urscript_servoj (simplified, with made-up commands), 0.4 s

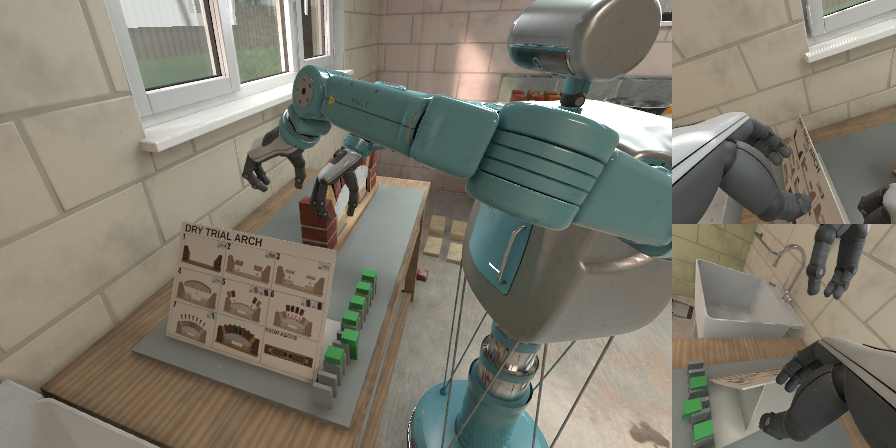R joints 104 37 -89 116 69 -68 71, 469 -50 353, -5 17 -98, 95 30 0, 39, tips 15 20 125, 21 74 125, 4 74 125. L joints 120 24 -100 80 98 -53 56, 579 13 458, -7 -39 -92, -98 19 -1, 50, tips 15 -15 124, 21 -79 125, 4 -79 125. Torso joints 365. Base. Camera 500 610 709, -3 -86 -50, -100 5 -2
right: servoj([1.8176, 0.6401, -1.5595, 2.0270, 1.2048, -1.1831, 1.2418])
right: rq_move(151)
right: set_thumb([0.015, 0.020, 0.125])
right: set_index([0.021, 0.074, 0.125])
right: set_middle([0.004, 0.074, 0.125])
left: servoj([2.0898, 0.4138, -1.7512, 1.4019, 1.7117, -0.9193, 0.9847])
left: rq_move(123)
left: set_thumb([0.015, -0.015, 0.124])
left: set_index([0.021, -0.079, 0.125])
left: set_middle([0.004, -0.079, 0.125])
set_torso([0.365])
set_base([0.000, 0.000, 0.0000])

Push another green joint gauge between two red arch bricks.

right: servoj([1.7878, 0.4154, -1.6295, 1.8706, 1.1724, -1.0992, 1.0295])
right: rq_move(150)
left: servoj([2.0892, 0.4143, -1.7514, 1.4030, 1.7112, -0.9180, 0.9853])
left: set_index([0.021, -0.079, 0.126])
